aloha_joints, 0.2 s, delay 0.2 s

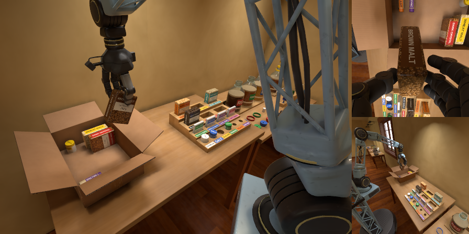R joints -18 20 -40 101 10 65 2, 647 -159 348, -2 -5 -100, 90 -44 0, 35, tips 0 -30 176, 30 38 178, 0 27 180, -30 38 178. Torso joints 503. Base. Camera 230 338 667, 32 -78 -54, -91 -40 5
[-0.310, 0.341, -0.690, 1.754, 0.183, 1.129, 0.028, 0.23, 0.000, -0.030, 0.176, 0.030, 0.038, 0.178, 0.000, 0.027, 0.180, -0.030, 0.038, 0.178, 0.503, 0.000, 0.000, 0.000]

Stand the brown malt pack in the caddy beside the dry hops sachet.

[-0.193, 0.332, -0.755, 1.796, 0.138, 1.086, -0.136, 0.13, 0.000, -0.019, 0.173, 0.030, 0.038, 0.178, 0.000, 0.013, 0.176, -0.030, 0.038, 0.178, 0.504, 0.000, 0.000, 0.000]
